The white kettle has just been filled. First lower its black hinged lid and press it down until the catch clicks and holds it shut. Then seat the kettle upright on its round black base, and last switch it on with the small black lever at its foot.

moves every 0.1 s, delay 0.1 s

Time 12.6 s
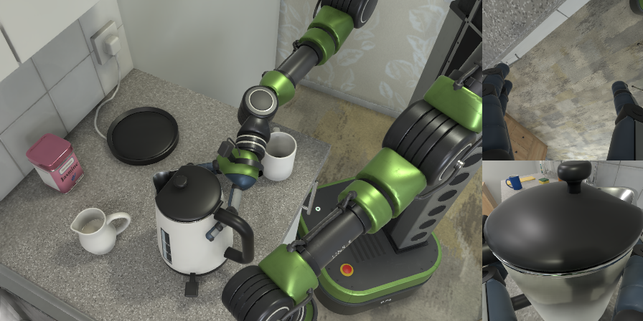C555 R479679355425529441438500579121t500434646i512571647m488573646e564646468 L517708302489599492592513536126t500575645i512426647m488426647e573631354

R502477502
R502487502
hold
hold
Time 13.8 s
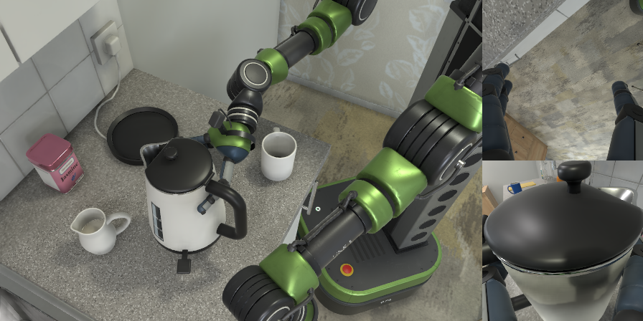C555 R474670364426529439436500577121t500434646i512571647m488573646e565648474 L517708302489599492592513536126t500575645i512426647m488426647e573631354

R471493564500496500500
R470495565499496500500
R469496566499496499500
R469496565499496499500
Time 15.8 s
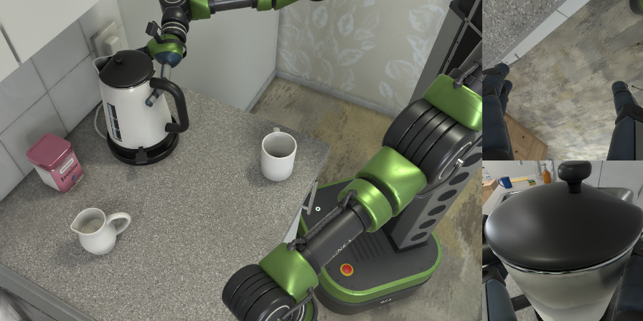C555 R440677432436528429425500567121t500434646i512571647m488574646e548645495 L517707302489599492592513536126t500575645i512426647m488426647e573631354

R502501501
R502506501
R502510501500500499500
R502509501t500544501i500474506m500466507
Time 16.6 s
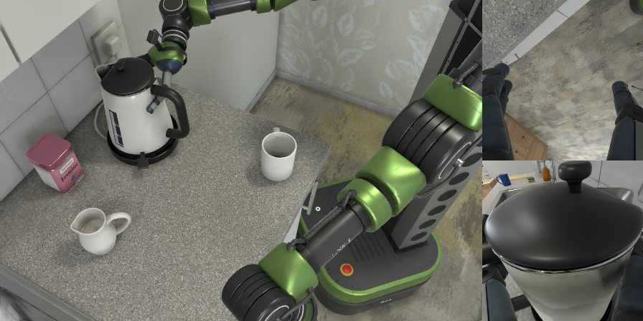C555 R440682432436529429425500567121t500434646i512571647m488574646e547645495 L517707302489599492592513536126t500575645i512426647m488426647e573631354

hold
hold
hold
R502501501t500522503i500487504m500483505
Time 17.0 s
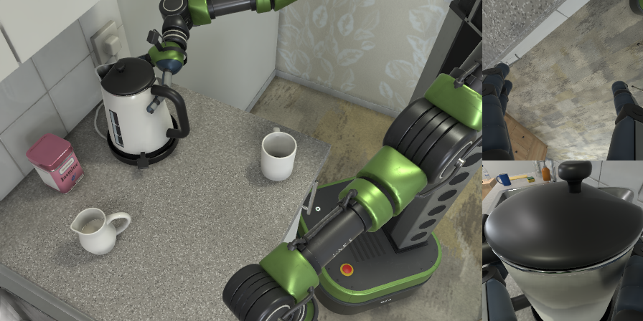C555 R440682432436529429425500567122t500434646i512571647m488574646e546644495 L517707302489599492592513536126t500575645i512426647m488426647e573630354

R502500501t500501500i500500501m500500501
R502499501t500499500i500501500m500501500
R502498501t500497500i500502500m500502499
Rt500497501i500502500m500502499
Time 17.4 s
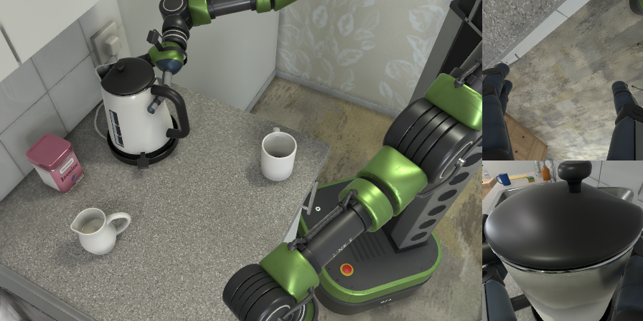C555 R440682432436529429426500567126t500432645i512575646m488577645e546644495 L517707302489599492592513536126t500575645i512426647m488426647e573630354

Rt500489498i500506497m500506496
Rt500480491i500515490m500514490
Ri500515488m500510493
Ri500509493m500504497
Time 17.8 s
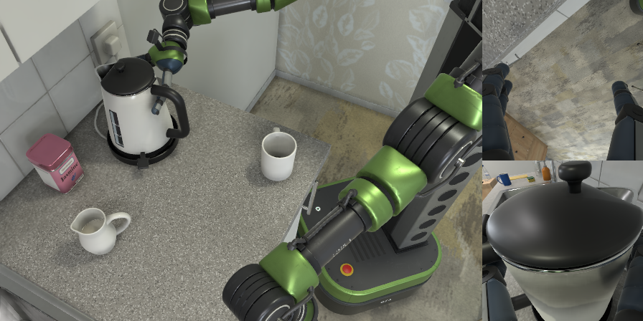C555 R440682432436529428425500567126t500418641i512584641m488584640e546644495 L517707302489599492592513536126t500575645i512426647m488426647e573630354

Rt500495496i500499500
R504500504
R509502511t500499499m500499501
R516504521
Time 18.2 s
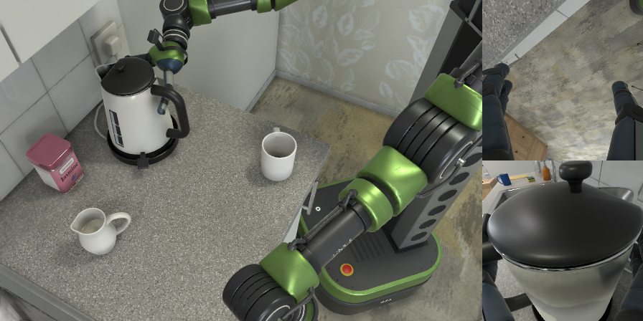C555 R441682432436529429425500567126t500410636i512587638m488586639e546645495 L517707302489599492592513536126t500575645i512426647m488426647e573630354

R523505532t500502502
R526503537501500501500t500503502
R528499535503500501500t500503502
R528489523508500502500
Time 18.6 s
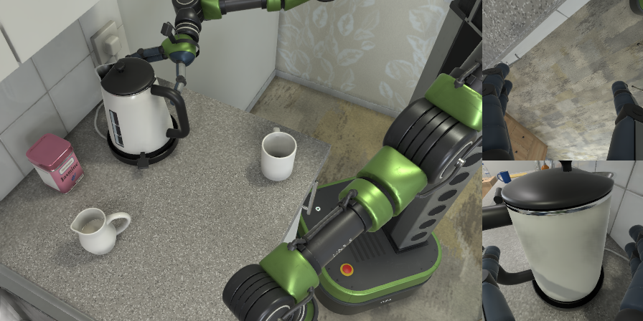C555 R448684442436529429425500567126t500412637i512586639m488586639e554648498 L517707302489599492592513536126t500575645i512426647m488426647e573630354

R529475508516500503500
R529463488524499504500
R527456471529499506500
R520459457532500508500
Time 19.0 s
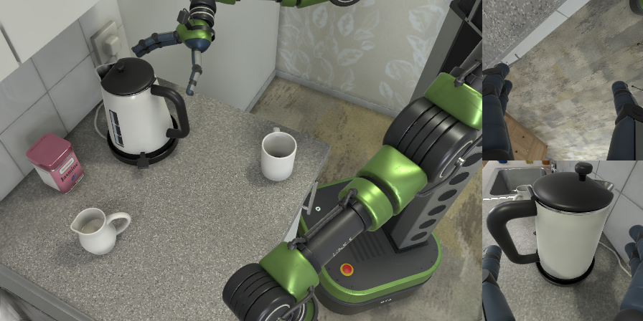C555 R456678445436538434425488565126t500413638i512586639m488586639e566652499 L517707302489599492592513536126t500575645i512426647m488426647e573630354

R510468448532501509500
R499481445532503511500
R488494447531504512500
R481505452530504514500
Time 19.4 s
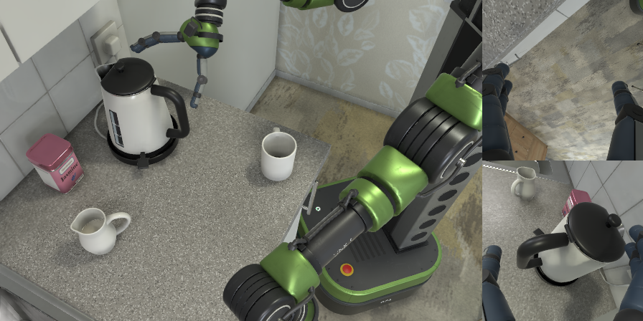C555 R460668429431554452428457555126t500413638i512586639m488586639e566652493 L517707302489599492592513536126t500575645i512426647m488426647e572630354

R476512459530504515500
R474517464529504516500
R472520469529503517500
R471522473529502517500
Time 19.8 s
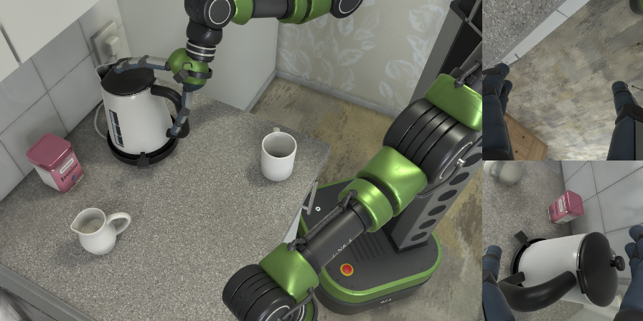C555 R451672413418553478442427536126t500413638i512586639m488586639e558648481 L517707302489599492592513536126t500575645i512426647m488426647e572630354

R470523477529501518500
R472521481527500516500
R476519487523499514500
R483514492516498510500
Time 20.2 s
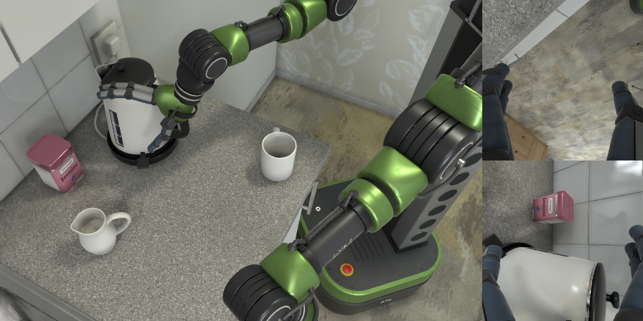C555 R441679405409540494459409510126t500413638i512586639m488586639e551641468 L517707302489599492592513536126t500575645i512426647m488426647e573630354

hold
hold
R501501503501500500500
R501500503
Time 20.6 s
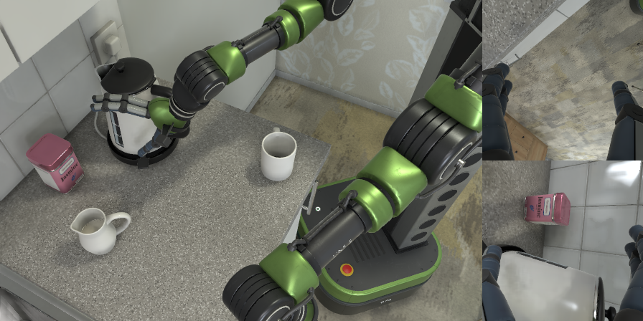C555 R437681403406535497465406499126t500413638i512586639m488586639e548637463 L517707302489599492592513536126t500575645i512426647m488426647e573630354

hold
R500500501
R499506502
R499513503
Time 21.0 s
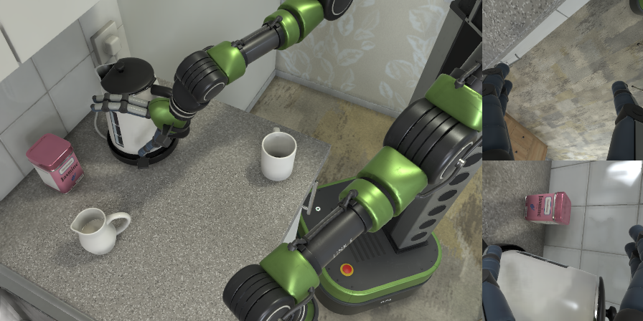C555 R437682404406535497465406499126t500413638i512586639m488586639e548636463 L517707302489599492592513536126t500575645i512426647m488426647e573630354

R499519504
R499520503
R499518503
R500515502
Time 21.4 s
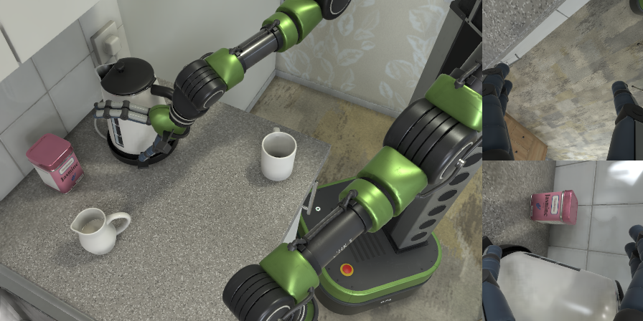C555 R436688404406535497465406499126t500413638i512586639m488586639e547636462 L517707302489599492592513536126t500575645i512426647m488426647e573630354

R501513502
R501511502
R501507502
hold
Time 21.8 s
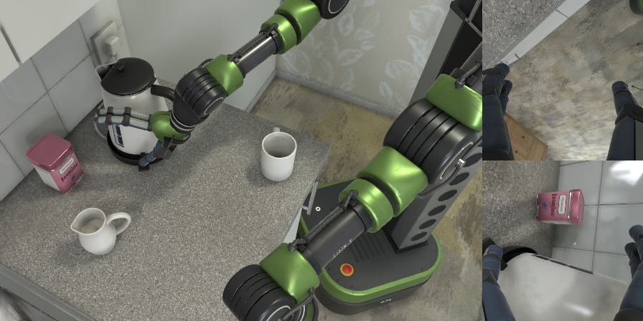C555 R436692404406535497465406499126t500414639i512586639m488586639e546634462 L517707302489599492592513536126t500575645i512426647m488426647e573630354

Rt500498499
Rt500497498
Rt500496498
hold
R501496502t500495497
R501486502t500494497
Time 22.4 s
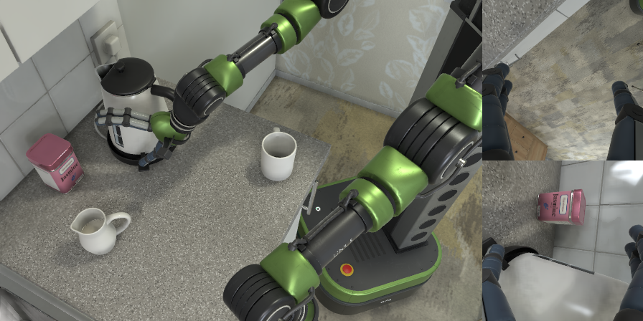C555 R436693404407536497464407499126t500416639i512586639m488586639e545634461 L517707302489599492592513536126t500575645i512426647m488426647e572630354

R508477499
R520470493t500498499
R535471487t500502501
R545473483
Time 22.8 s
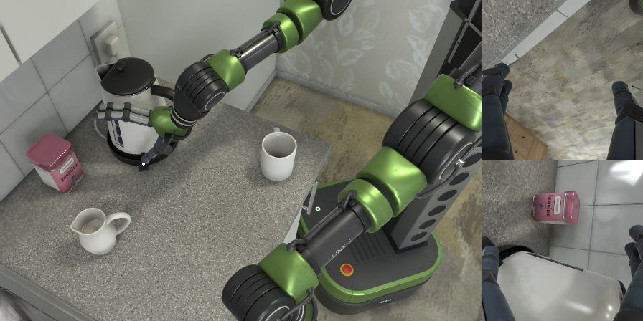C555 R438687403407536497464407499126t500410637i512586639m488586639e548637463 L517707302489599492592513536126t500575645i512426647m488426647e573630354

R546478483t500502501
R538484486
R525490491
R513494496
